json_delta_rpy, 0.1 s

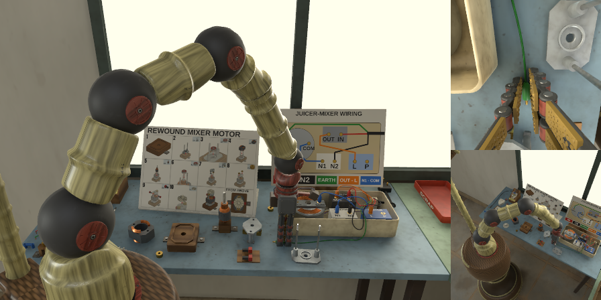R 619 -93 19, 0 -1 -100, -81 -58 0, 10. Base. Camera -227 -553 792, 70 57 -44, 63 -78 -2

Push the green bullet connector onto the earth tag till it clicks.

{"arm": {"position": {"x": 0.5, "y": 0.0, "z": 5.6}, "grip": 0.00}}
